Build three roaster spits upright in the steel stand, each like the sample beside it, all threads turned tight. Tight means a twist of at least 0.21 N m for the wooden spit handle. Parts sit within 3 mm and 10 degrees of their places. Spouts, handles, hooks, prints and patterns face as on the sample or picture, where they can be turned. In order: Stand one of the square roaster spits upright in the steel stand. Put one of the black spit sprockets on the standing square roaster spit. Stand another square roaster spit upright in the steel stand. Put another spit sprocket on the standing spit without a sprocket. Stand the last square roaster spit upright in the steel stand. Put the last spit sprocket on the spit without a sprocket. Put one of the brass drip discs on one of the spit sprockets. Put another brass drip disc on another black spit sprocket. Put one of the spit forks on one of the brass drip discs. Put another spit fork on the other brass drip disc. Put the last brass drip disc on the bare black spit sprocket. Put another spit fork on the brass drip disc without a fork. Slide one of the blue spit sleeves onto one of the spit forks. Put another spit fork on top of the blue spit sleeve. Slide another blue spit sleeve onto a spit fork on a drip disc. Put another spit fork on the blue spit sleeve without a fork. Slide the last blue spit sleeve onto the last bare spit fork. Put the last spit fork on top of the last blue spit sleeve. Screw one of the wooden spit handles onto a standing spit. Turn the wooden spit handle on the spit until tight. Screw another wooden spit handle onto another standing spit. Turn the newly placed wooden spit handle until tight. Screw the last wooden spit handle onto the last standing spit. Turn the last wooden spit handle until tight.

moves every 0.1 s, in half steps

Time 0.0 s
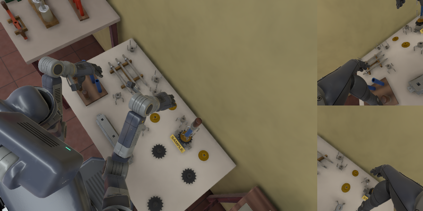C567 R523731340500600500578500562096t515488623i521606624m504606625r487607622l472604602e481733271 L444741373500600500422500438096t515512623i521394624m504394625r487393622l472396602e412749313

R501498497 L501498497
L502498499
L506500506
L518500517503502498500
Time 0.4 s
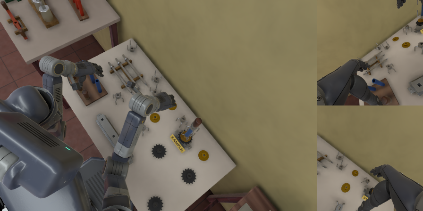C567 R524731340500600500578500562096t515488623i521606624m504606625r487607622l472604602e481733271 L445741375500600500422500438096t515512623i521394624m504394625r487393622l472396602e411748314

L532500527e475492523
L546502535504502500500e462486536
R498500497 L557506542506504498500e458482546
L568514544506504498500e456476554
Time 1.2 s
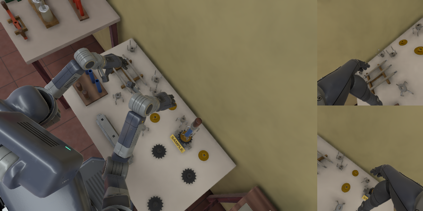C567 R523731340500600500578500562096t515488623i521606624m504606625r487607622l472604602e481733271 L474751392500600505418503442096t515512623i521394624m504394625r487393622l472396602e394737337

L557568526505500504500e466438574
L539574525505500504500e471432570
L522574527505500504500e478430566
L504570528506498506500e485430559
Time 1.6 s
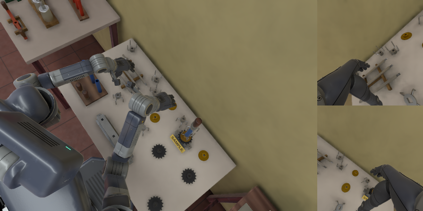C567 R523731340500600500578500562096t515488623i521606624m504606625r487607622l472604602e481733271 L481767399495600508418501442096t515512623i521394624m504394625r487393622l472396602e388722353

L491562530506498506500e491432553
L481552533508498505500e496438545
L475540532507498503500e501448535
L478528526505498504500e502458525
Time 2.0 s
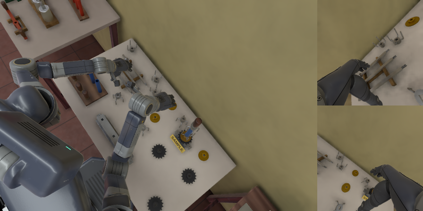C567 R523731340500600500578500562096t515488623i521606624m504606625r487607622l472604602e481733271 L476778406491599513419500441096t515512623i521394624m504394625r487393622l472396602e387708363

L481518519e505470518
L489508509503500501500e502484511
hold
L501498497
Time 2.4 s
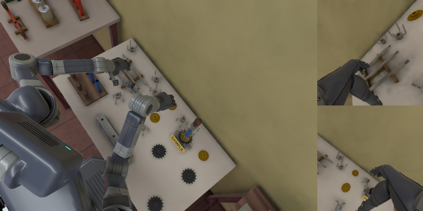C567 R523731340500600500578500562096t515488623i521606624m504606625r487607622l472604602e481733271 L475780409490598514419500441096t515512623i521394624m504394625r487393622l472396602e387704365

hold
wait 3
L500496496
hold
L500496496
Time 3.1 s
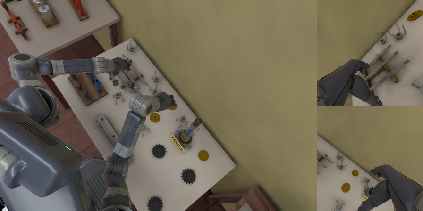C567 R523731340500600500578500562096t515488623i521606624m504606625r487607622l472604602e481733271 L475780408490598514419500441096t515512623i521394624m504394625r487393622l472396602e387704365

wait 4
Li501500500r500508501l500501501
Li502500500m501500500r500538496l502520507
Li502500500m502500500r502562471l505552498
Lr502552450l507561471
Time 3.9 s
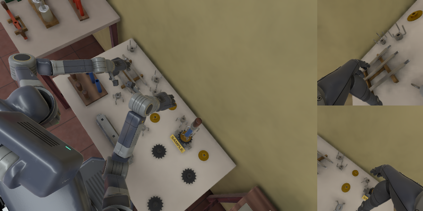C567 R523731340500600500578500562096t515488623i521606624m504606625r487607622l472604602e481733271 L475780408490599514419500441096t515512623i523395624m505394625r487436614l474422609e387704365

Lr503524452l505539452
Ll502512465
Ll500500484
Ll500499495
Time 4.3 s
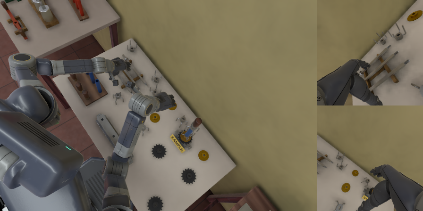C567 R523731340500600500578500562096t515488623i521606624m504606625r487607622l472604602e481733271 L475780408490598514419500441096t515512623i523394624m506394625r490460567l479462563e387704365

Rm500499500
Ri498500500m500485500r500492501l500499501
Ri496500500m500453485r500462496l502480507
Ri495500500m501446465r502438471l505448498
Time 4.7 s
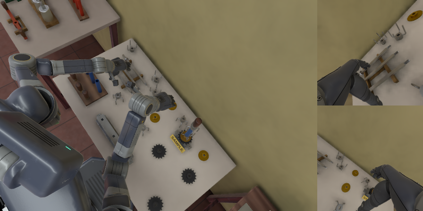C567 R523731340500600500578500562092t515488623i519605624m504584623r487591623l472598605e481733271 L475780408490599514419500441096t515512623i523394624m506394625r490460566l478461560e387704365

Rm502460454r503448450l507439471
Ri498500500m502484466r503476452l505461452
Rl502488465
Rm501499495l500501484
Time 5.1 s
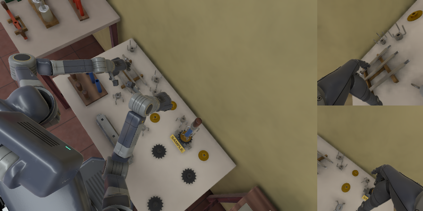C567 R523731340500600500578500562072t515488623i515605624m506544576r490540568l479538565e481733271 L475780408490598514419500441096t515512623i523394624m506394625r490460566l478461560e387704365

hold
Rt500508501i500492501m500500499l500501497 Lt500492501i500511501m500508500
R501500497t500512501i500489501 L499500498t500488501i500515501m500512500
Rt500513500i500487500 Lt500487501i501513500m500512500
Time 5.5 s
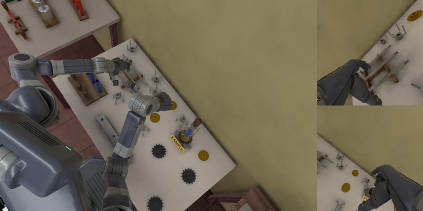C567 R523731340500600500578500562060t515495624i515597625m506544574r490540567l478539560e481733271 L475780409490598514419500441086t515505624i523405626m506401625r490460566l478461560e387704365

Rt500511497i500486491 Lt500488500i501511500m500512500
Rt500511491i500486484 L501496497t500487500i500512500m500512500
Rt501512484i501489485 Lt500488500i500512500m500512500
Rt500509486i500496492 Lt500488500i500512500m500512500
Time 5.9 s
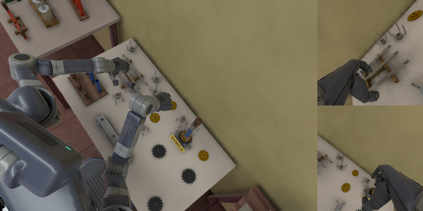C567 R524731340500600500578500562035t516512615i516578610m506544574r490540567l478539560e481733271 L475780409490599514419500441055t515489624i524420625m506417625r490460566l478461560e387704365

Rt500505492i501497497 Lt500490500i500512500m500512500
Rt500503497i500497499 Lt500491500i500505500m500512500
Rt500501500i500498499 Lt500492500i500505500m500505500
Rt500506499i501494499m500500498r500501498l501500498 Lt500497500m500504500
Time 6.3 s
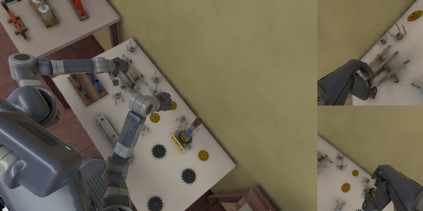C567 R523731340500600500578500562027t516517607i516575607m506544574r490540567l478539560e481733271 L475780409490599514419500441032t515477625i524430625m506430625r490460566l478461560e387704365

Rt500502499i500499500m499500500r500500499l501500500 Lt500497500
Rm500500501 Lt500496499i500503499m500504499r500500499l501500499
Rm500500501r500500501 Lt500498500i499500500m501501500
Ri500501500 Li500499500
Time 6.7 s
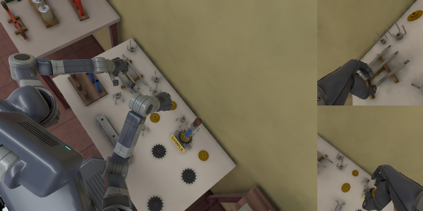C567 R523731340500600500578500562024t516519606i516574607m506544574r490540566l479539560e481733271 L475780409490598514419500441025t515474624i523433625m506433625r490460566l479461559e387704365

Lm500499500
Lr500500501
hold
L499506498
L496520500
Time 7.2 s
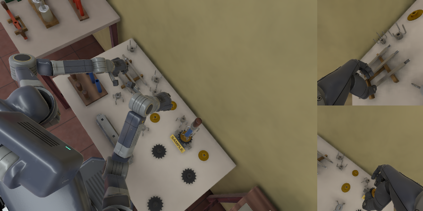C567 R523731340500600500578500562025t516519606i517574607m506544574r490540566l479539560e481733271 L474781409490598514419500441026t515474624i524432625m506433625r490460566l479461559e387704365

L492532503500498500500
L490536504
L493534504
L495528503
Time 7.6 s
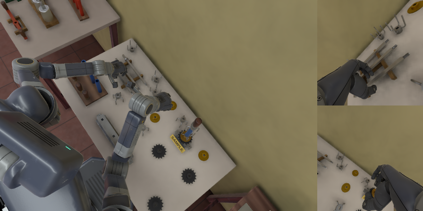C567 R523731340500600500578500562025t516519606i517574607m506544574r490540566l479539560e481733271 L473789410490599514420500440026t515474624i524432625m506433625r490460566l479461559e388709363

L497518499
hold
hold
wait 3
R500496496 L500498500
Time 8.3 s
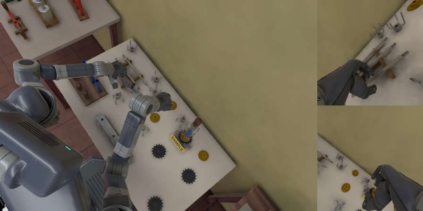C567 R523731340500600500578500562025t516519606i517574607m506544574r490540566l479539560e481733271 L473791410490599514420500440026t515474624i524432625m506433625r490460566l479461559e388710363

hold
R500498496
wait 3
Lt500495500i500505500m500504500
hold
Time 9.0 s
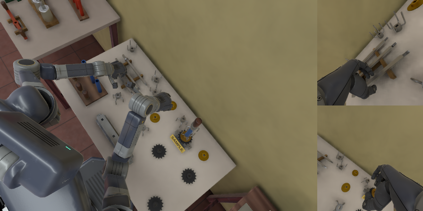C567 R523731340500600500578500562025t516519606i517574607m506544574r490540566l479539560e481733271 L473791411490599514420500440024t515473625i524434625m506433625r490460566l479461559e389710363

Lt500495500i500505500m500504500
Lt500495500i500505500m500504500
Lt500495500i500505500m500504500
Lt500495500i500505500m500504500
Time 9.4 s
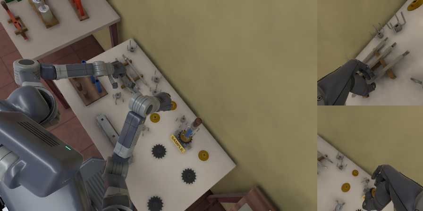C567 R523731340500600500578500562025t516519606i517574607m506544574r490540566l479539560e481733271 L473791411490599514420500440011t515466625i524440625m506439625r490460566l479461559e389710363

Lt500495500i500505500m500505500
Lt500499500i499500500m500505500
Lt500498499i499502499m501500500
Lt501492497i499505498m500502498r500500499
Lt501485495i499508498m500505497r500500497l500500498
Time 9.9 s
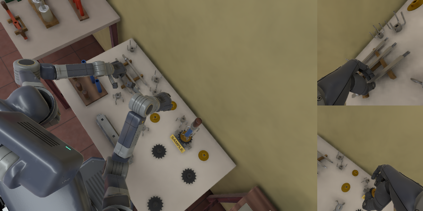C567 R523731340500600500578500562025t516519606i517574607m506544574r490540566l479539560e481733271 L473791411490599514420500440007t515464625i524442625m507442625r490460566l479461559e389710363

Lt502481493i498510497m499508496
Lr500500497l501500497
Lt502483494r500500497
Lr500500497l501500498
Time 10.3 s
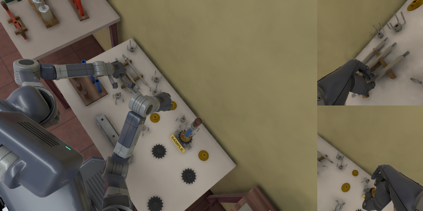C567 R523731340500600500578500562025t516519606i517574607m506544574r490540566l479539560e481733271 L473791410490599514420500440005t515463624i523443626m506442625r491460562l480461556e389710363

Lr500500497l500500498
L499486498
L501468497r500500497l500500498
L499448491496502500500e491454520
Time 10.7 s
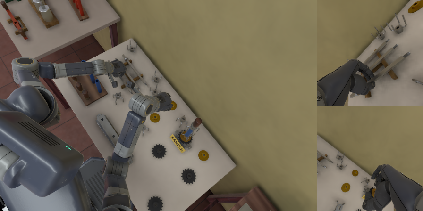C567 R523731340500600500578500562025t516519606i517574607m506544574r490540566l479539560e481733271 L473787410490599513420500440005t515463624i523443626m506442625r491461559l479461553e388708363

L497432481488506500500
L493428471483510499500r499499499l500499499
L492434462477514501500
L490442459474516500500
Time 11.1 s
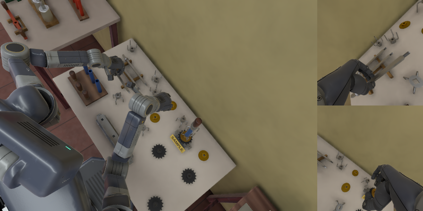C567 R523731340500600500578500562025t516519606i517574607m506544574r490540566l479539560e481733271 L471773403490600500415491448005t515463624i523443626m506442625r490460558l479460552e384692368

L491448456471516499500t501483494r500499499l500499499
L491452456471516499500
L492454453469516500500
L490456452468518499500r500498499l500499499
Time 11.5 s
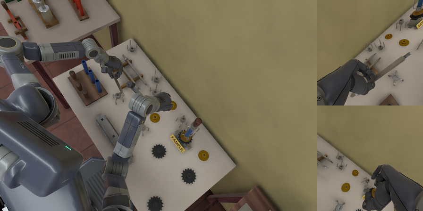C567 R523731340500600500578500562025t516519606i517574607m506544574r490540566l479539560e481733271 L469763393489597479409481462005t515463624i523443626m506442625r490459557l478459551e382684368

L492456450468518499500
L492460450468518499500
L491464449467518500500
L490466447467518500500
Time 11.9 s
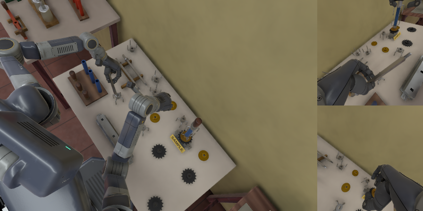C567 R523731340500600500578500562025t516519606i517574607m506544574r490540566l479539560e481733271 L467754381485589458405475481005t514463624i523443626m506442625r490457556l478458551e381685367

L490468447468518499500e508504505
L490472447468518499500e512504507
L492476446467518500500
L491480444467518500500
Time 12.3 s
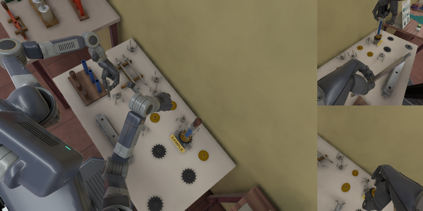C567 R523731340500600500578500562025t516519606i517574607m506544574r490540566l479539560e481733271 L465748369479577440404474501005t514463624i523443626m506442625r490457556l478458551e382687368

L490482443468518499500
L490484440468518499500
L490486440468518499500
L490488440468520499500e518520505
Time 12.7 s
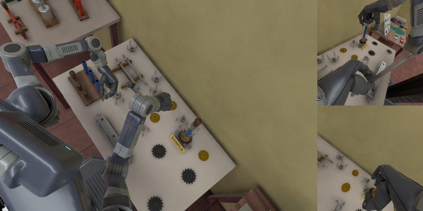C567 R523731340500600500578500562025t516519606i517574607m506544574r490540566l479539560e481733271 L462745356470561426405477520005t514463624i523443626m506442625r490457556l478458551e384692368

L492492439468520502500e518518505
L491494437468518502500e518526503
L490496435468518499500e515534498
L490498435468518499500t503483494e517536496
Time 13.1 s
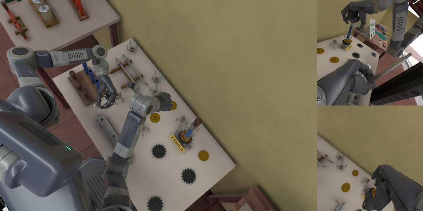C567 R524731340500600500578500562025t516519606i517574607m506544574r490540566l479539560e481733271 L459743342459542419409485539005t514463624i523443626m506442625r490457556l478458551e388698368

L490500435469518500500e518536495
L490502435469518500500e519538493
L490502435471516499500e521538492
L492502446476514499500e516532492
